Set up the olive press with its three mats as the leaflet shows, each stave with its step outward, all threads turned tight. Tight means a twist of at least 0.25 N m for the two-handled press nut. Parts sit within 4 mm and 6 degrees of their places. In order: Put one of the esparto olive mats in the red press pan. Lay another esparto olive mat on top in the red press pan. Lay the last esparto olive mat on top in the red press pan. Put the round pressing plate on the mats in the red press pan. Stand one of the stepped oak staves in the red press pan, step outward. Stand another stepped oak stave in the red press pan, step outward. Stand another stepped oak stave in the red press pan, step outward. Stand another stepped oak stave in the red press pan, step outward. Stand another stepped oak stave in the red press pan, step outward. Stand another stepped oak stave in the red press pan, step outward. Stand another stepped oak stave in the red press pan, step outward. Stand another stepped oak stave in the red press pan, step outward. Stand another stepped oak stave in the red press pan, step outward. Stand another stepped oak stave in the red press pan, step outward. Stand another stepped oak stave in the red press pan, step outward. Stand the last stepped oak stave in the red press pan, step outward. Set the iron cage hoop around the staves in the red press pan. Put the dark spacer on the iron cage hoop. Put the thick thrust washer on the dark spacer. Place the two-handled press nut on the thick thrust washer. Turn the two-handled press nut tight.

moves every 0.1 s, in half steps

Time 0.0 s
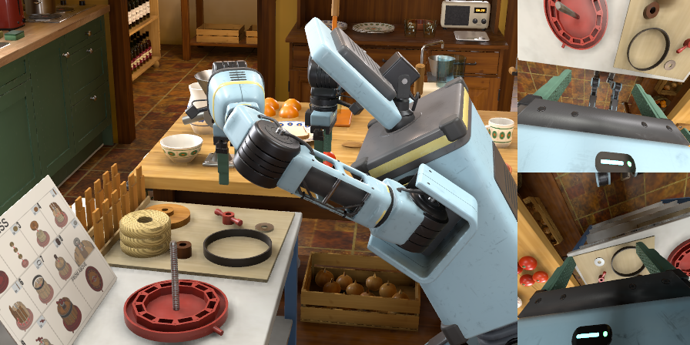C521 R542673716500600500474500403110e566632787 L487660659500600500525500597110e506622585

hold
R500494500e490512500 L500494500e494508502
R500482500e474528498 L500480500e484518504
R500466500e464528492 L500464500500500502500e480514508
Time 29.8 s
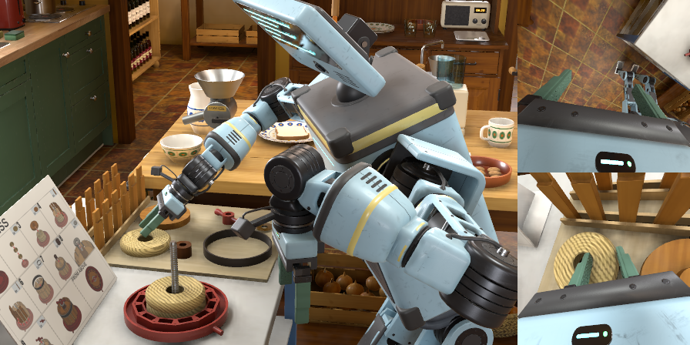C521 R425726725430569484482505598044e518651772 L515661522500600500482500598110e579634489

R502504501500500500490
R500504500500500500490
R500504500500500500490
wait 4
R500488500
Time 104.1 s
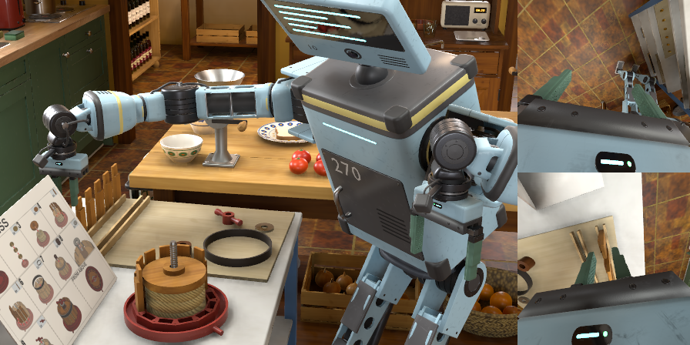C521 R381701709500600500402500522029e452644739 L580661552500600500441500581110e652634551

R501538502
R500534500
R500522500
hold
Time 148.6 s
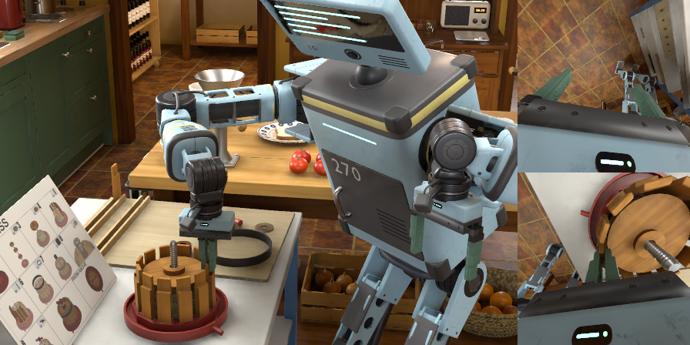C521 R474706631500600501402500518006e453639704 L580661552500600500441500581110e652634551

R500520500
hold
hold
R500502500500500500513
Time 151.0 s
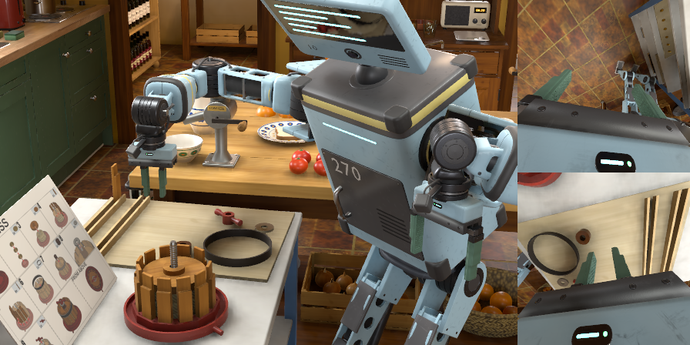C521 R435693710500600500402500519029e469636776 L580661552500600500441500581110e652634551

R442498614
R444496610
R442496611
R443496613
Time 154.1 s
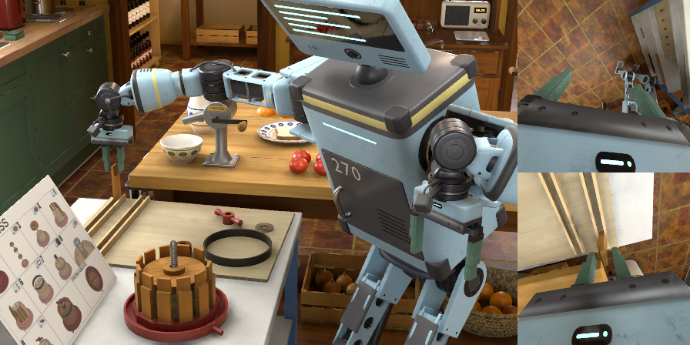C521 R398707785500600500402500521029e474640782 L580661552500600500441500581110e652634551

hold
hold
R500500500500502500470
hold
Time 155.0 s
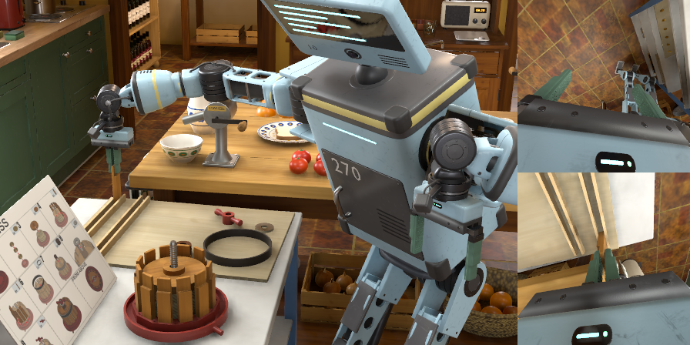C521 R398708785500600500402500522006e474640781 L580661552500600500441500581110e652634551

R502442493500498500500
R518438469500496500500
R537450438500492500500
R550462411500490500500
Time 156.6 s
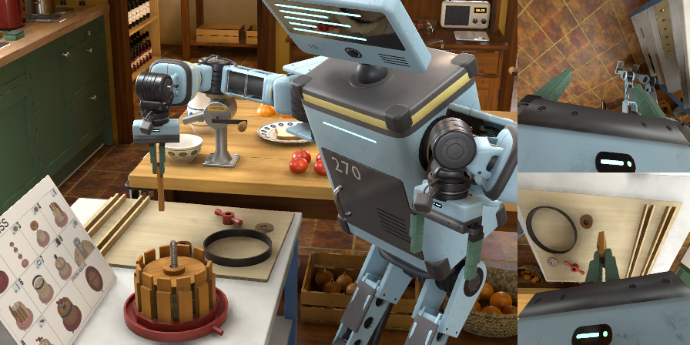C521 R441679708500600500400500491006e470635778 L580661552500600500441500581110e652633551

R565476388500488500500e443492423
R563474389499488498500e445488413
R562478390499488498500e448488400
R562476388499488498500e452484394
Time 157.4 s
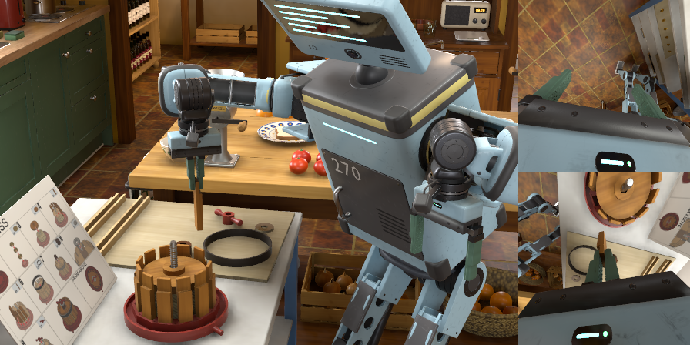C521 R468670660500600501404500473006e451630732 L580661552500600500441500581110e652633551

R559516396499488498500e497496388
R542550423500490500500
R522580458
R507598484
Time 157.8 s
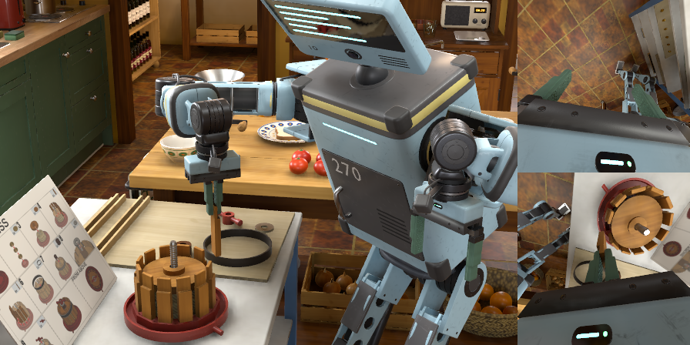C521 R477679643500600501406500467006e451633714 L580661552500600500441500581110e652634551

R499594498497500500500
R496576501
R494556500
R494530500
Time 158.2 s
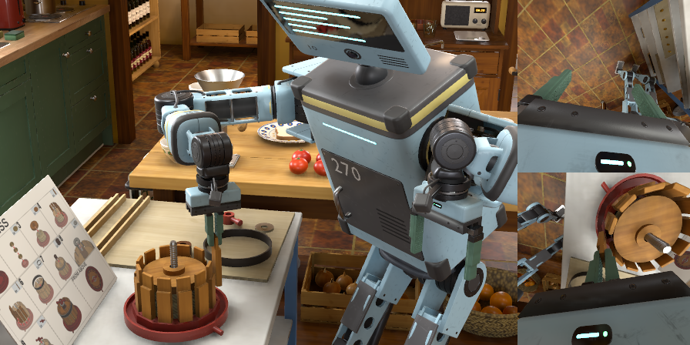C521 R476696642500600500406500467006e451642715 L580661552500600500441500581110e652634551

hold
R500500500
hold
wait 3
R500498500
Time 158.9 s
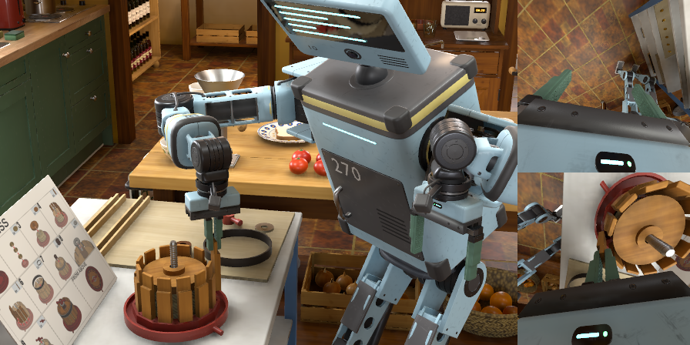C521 R476698642500600500406500467006e451643715 L580661552500600500441500581110e652634551

hold
hold
hold
R492506499
R483514499
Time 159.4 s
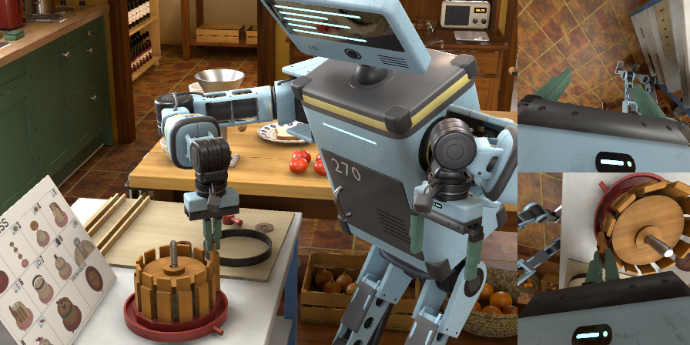C521 R475698642500600500406500467006e451643715 L580661552500600500441500581110e652634551

R482518497
R487520497501500502500
R496522498
R500524500
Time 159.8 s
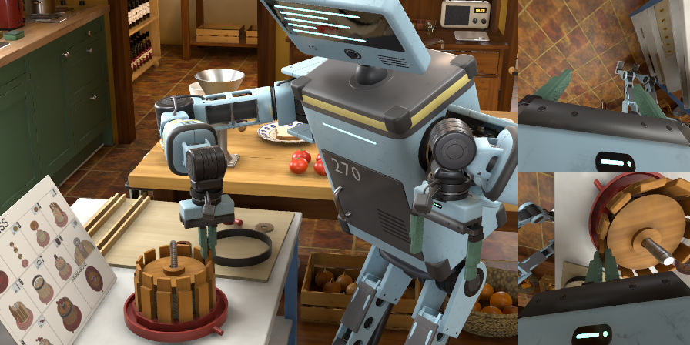C521 R473703642499600501406500467006e451645715 L580661552500600500441500581110e652634551

R500526500
R498528501e502506499
R500518500
R500506500
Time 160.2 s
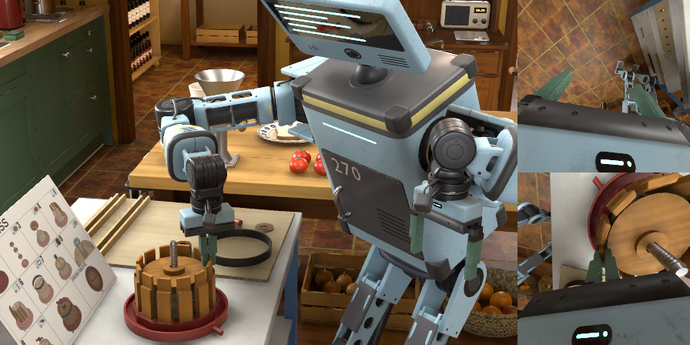C521 R473707642499600500406500467006e452647715 L580661552500600500441500581110e652633551

hold
hold
R500502500500500500513
hold
hold
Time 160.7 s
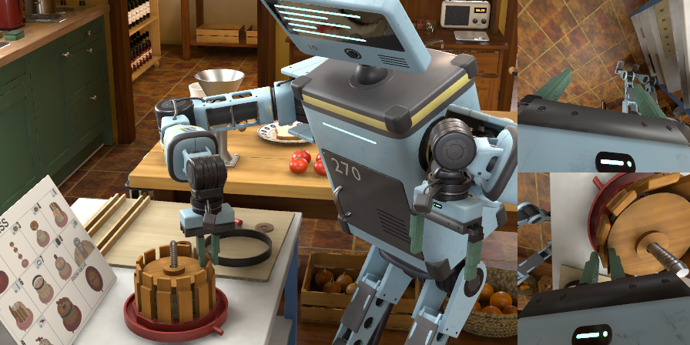C521 R473707642499600500406500467019e452647715 L580661552500600500441500581110e652634551

hold
R500488500
R500468500
R500450500
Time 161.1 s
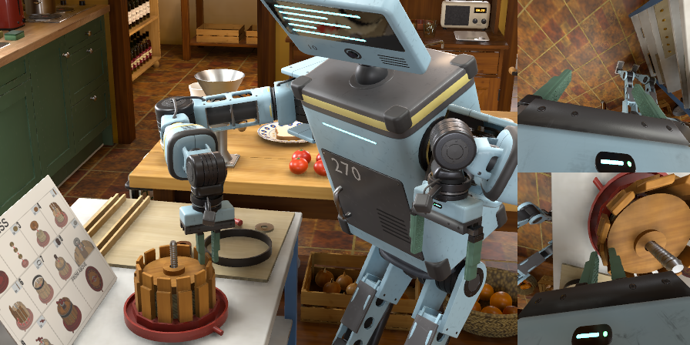C521 R473704642499600500406499467019e451646715 L580661552500600500441500581110e652634551

R498438501
R500438500
R500450500
R500468500
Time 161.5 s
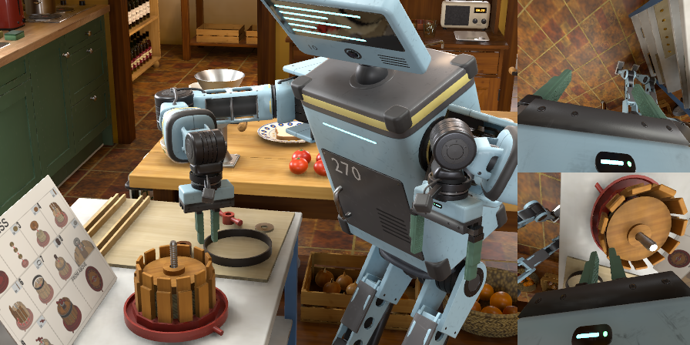C521 R473692642499600500406499467019e451640715 L580661552500600500441500581110e652634551

R500486500
hold
hold
B500501498
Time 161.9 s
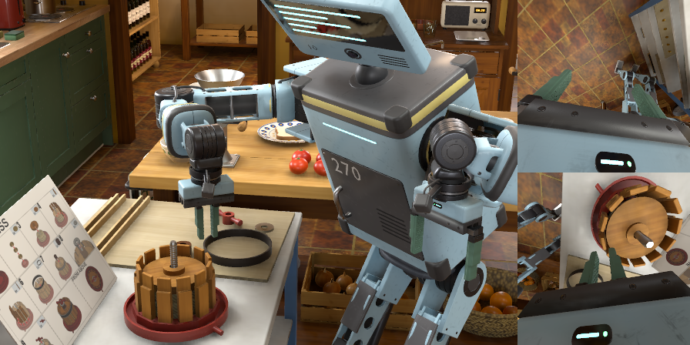C521 R473690642499600500406500467019e451639715 L580661552500600500441500581110e652634551

B500505493
B501509485
B501514477
B502519469
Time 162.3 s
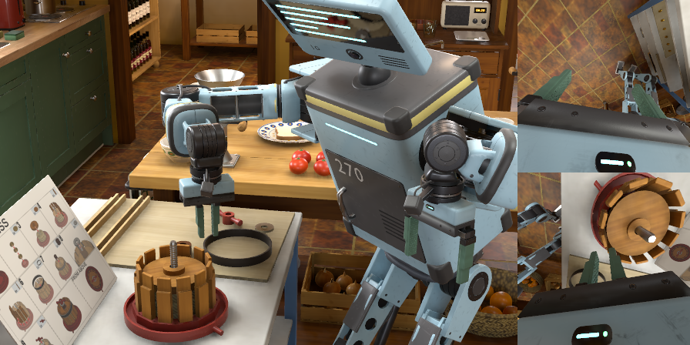C521 R473690644499600500404500472019e454639717 L576661549500600500445500584110e649634545

B502523463
B503527457
B503530452
B504533446
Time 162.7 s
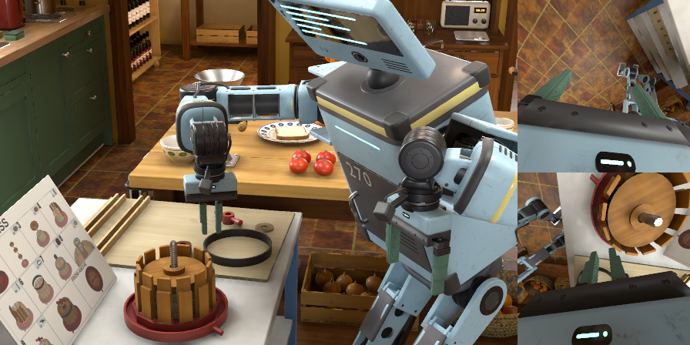C521 R475690648499600500401499485019e465639723 L564661540500600500457500590110e637634528

B504535443
B504536441
B504537439
B505538438
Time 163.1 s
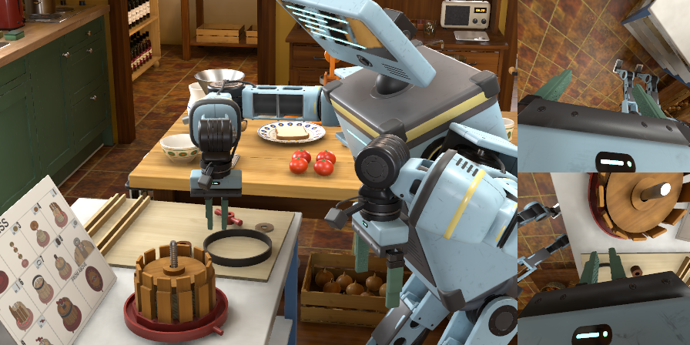C521 R478690654499600501400499503019e482639729 L547661532500600500473500596110e616633507

B505538439
B504537441
B504535444
B504532447
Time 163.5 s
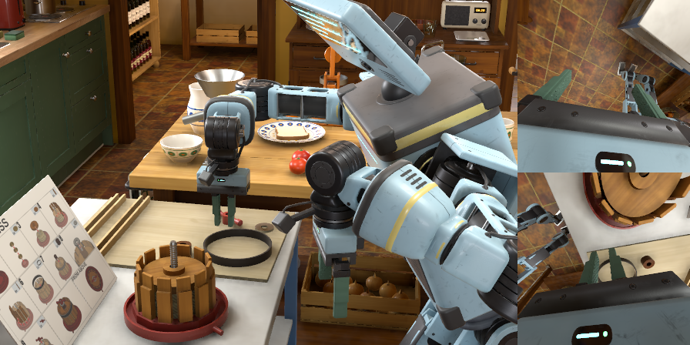C521 R482690658499600501402499520019e499639732 L529661526500600500490500600110e593633490

B503529452
B502526458
B502522464
B502517471
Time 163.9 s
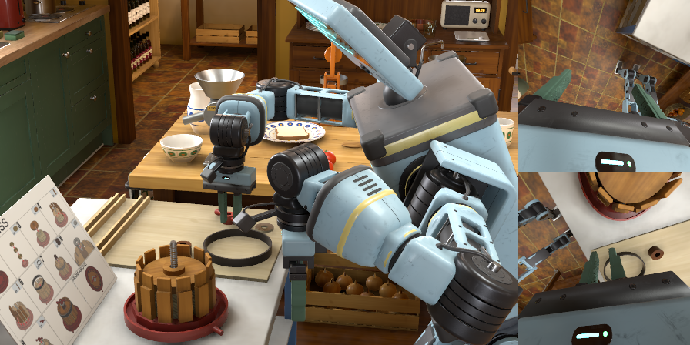C521 R486690661500600501405499532019e512639732 L515661524500600500503500600110e573633480

B501513479
B501509486
hold
hold
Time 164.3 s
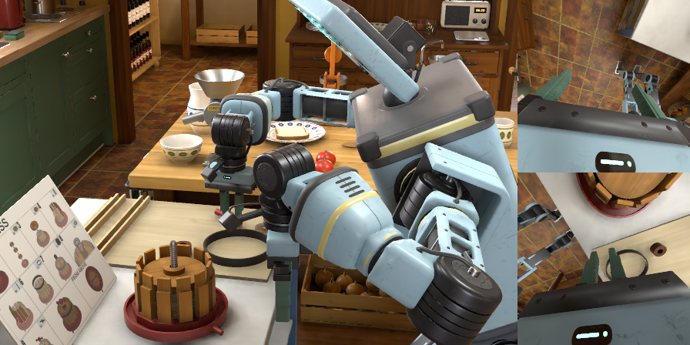C521 R486690661500600501406499535019e516639732 L511661524500600500506500600110e566634477

hold
hold
hold
hold
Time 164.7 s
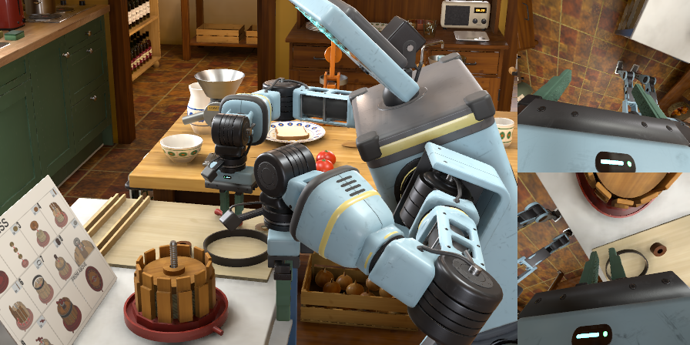C521 R486690662500600501406499535019e516639732 L512661524500600500506500600110e566634477

R505516517500516500508
R512532537500534500500
R518552556498552500500
R522562567498566500500
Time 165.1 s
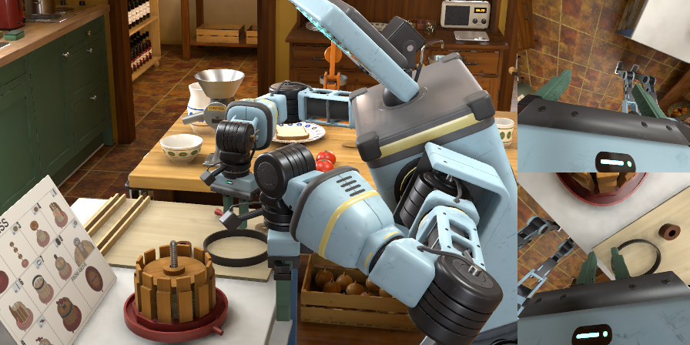C521 R489698670500600500420500560027e521642738 L512661524500600500506500600110e566634477

R527572576500574498500
R525572578500574500500
R521568565500562500500
R516560548500546500500
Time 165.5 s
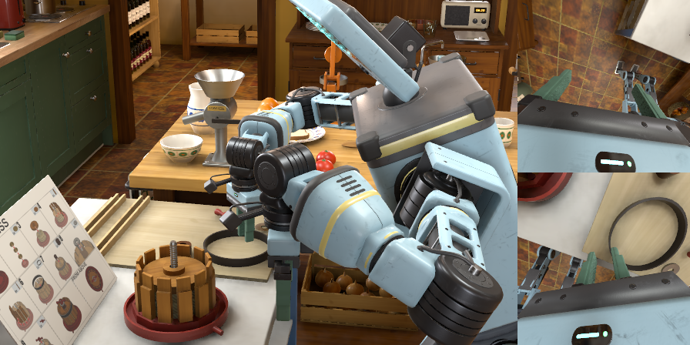C521 R494713685500600500458500591027e533649749 L512661524500600500506500600110e566634477

R510556526500526500500
R504548511500510500500e508514503
R500530502e498504498
hold
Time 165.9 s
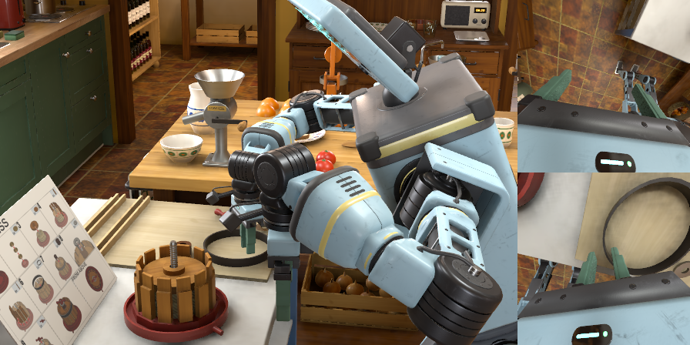C521 R495721688500600500466500594027e536653751 L512661524500600500506500600110e566634477

R500500500500500500500
hold
hold
hold
R502518502
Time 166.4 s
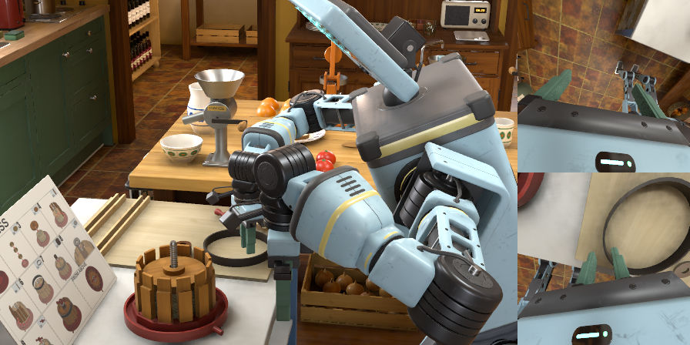C521 R495722688500600500466500594027e536653751 L512661524500600500506500600110e566634477

R503536505
R504544503
R500536500498500502500
R500522500
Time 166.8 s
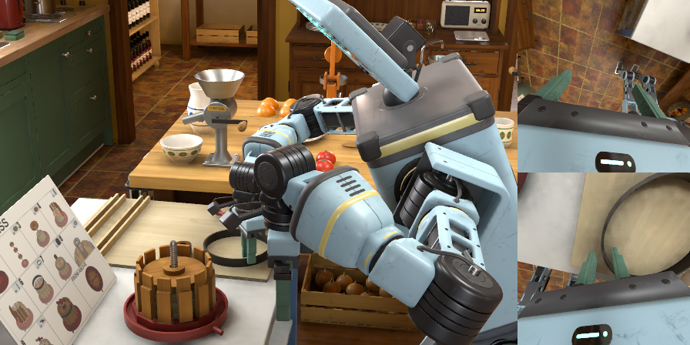C521 R495729688500600500466500594027e537656750 L512661524500600500506500600110e566634477

hold
hold
R500498500500500500472
hold
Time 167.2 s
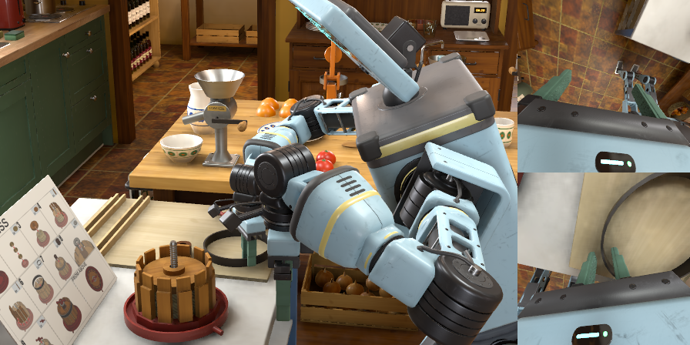C521 R495730688500600499466500594025e537656750 L512661524500600500506500600110e566634477

R500500500
hold
hold
hold
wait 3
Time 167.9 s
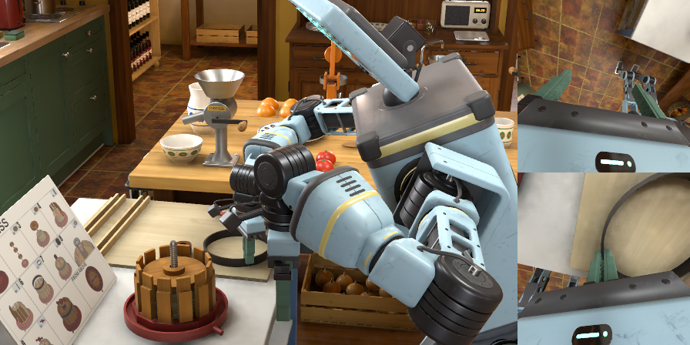C521 R495730688500600500466500594003e537656750 L512661524500600500506500600110e566634477

R500486500
R500468500
R500444500
R498426498502498500500
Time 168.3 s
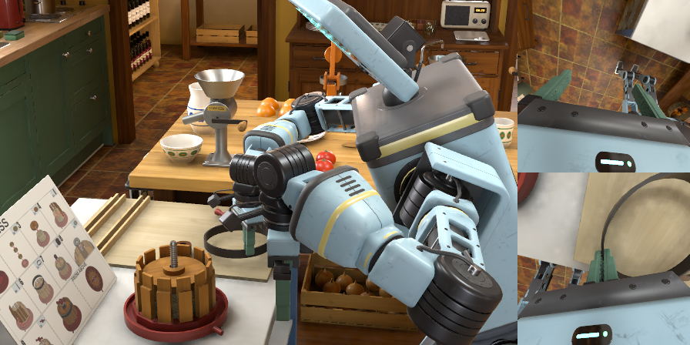C521 R496722688500600499466501594003e537654751 L512661524500600500506500600110e566634477

R495420485504492501500
R487418469504482501500
R480416444502468500500e449462466
R471416426502460502500
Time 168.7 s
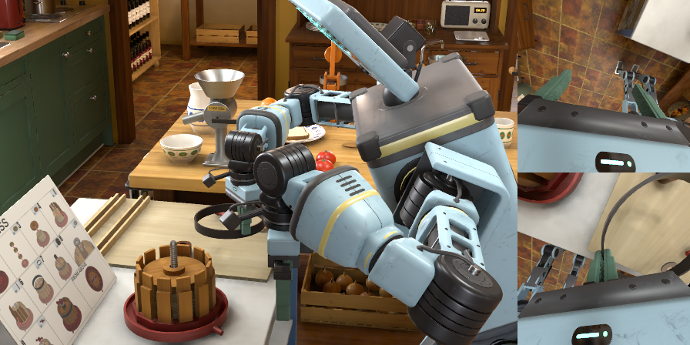C521 R492705679500600499451501587003e532647748 L512661524500600500506500600110e566634477

R469418415502454502500
R467418411502452502500
R467416411502452502500
R467420411502452502500
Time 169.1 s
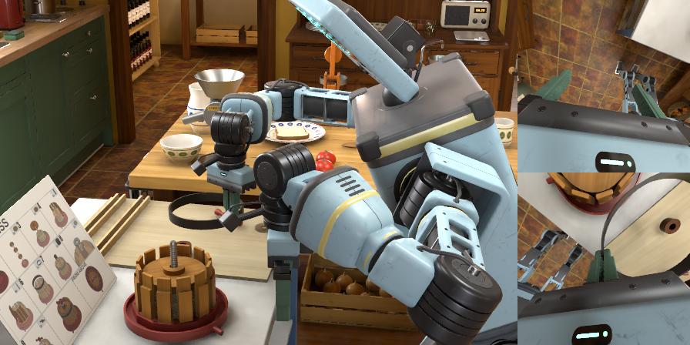C521 R485688661500600499424501564003e517640733 L512661524500600500506500600110e566634477

R464428404502448502500
R463444400502446502500
R465480400502448502500
R466516408499452504500
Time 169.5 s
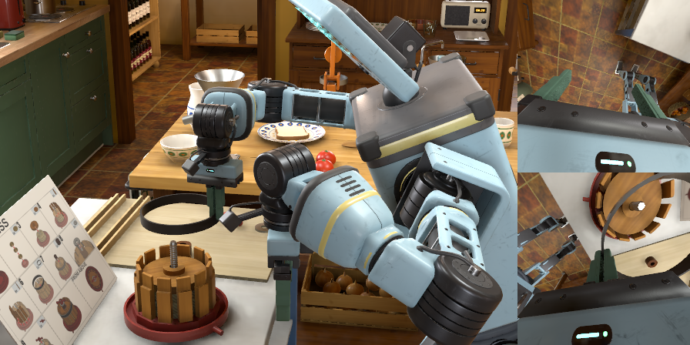C521 R478679639501600500404501529003e507634712 L512661524500600500506500600110e566633477

R475548437499468504500e482516440
R486562467499484504500
R494562489499494504500
R498554498
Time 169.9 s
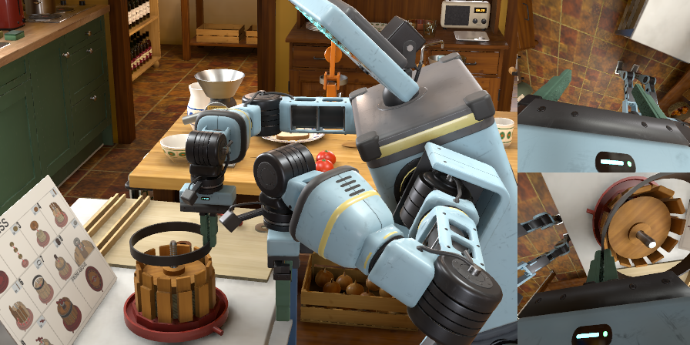C521 R475692632501600499402501517003e504639703 L512661524500600500506500600110e566633477

R500530502
R500510502
R500498502502500502500
R500498500
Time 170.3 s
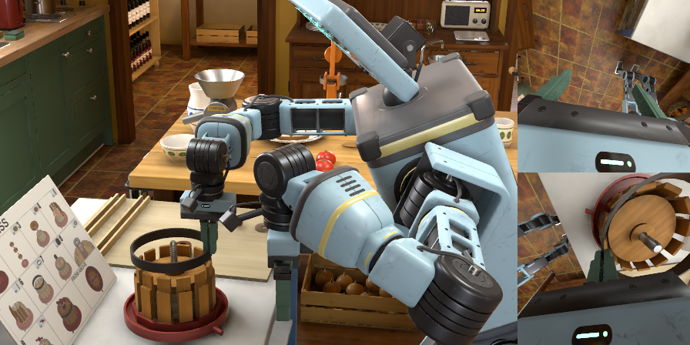C521 R475695632501600500402501517003e504642703 L512661524500600500506500600110e566633477

R500500498
R505508497501500506500
R509518494503500509500
R507522495
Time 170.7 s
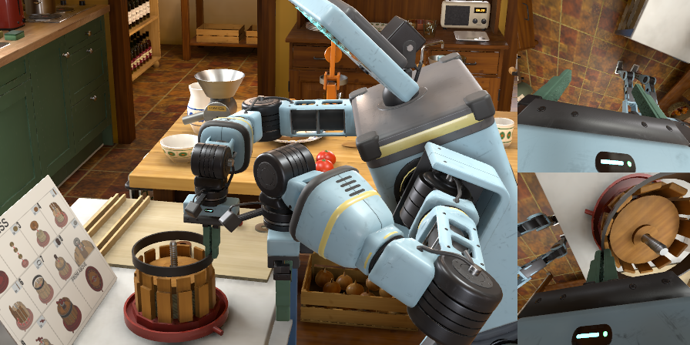C521 R476697631498600501402498517003e504642703 L512661524500600500506500600110e566633477

R502522498
R498516500499500496500
R496508501498500489500
R496500499497500485500
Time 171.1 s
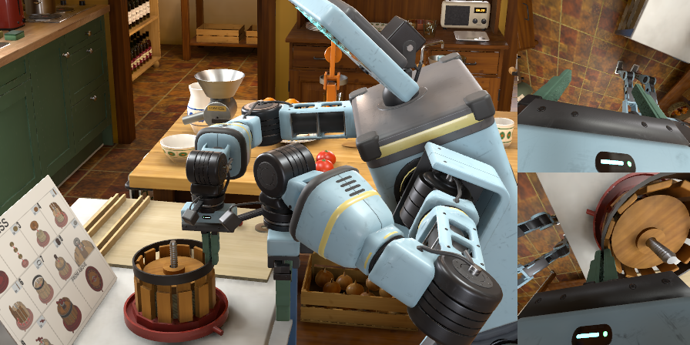C521 R476701631504600499402504517003e504645702 L512661524500600500506500600110e566633477

R498498500498500487500
R500498500499500494500
hold
hold
hold
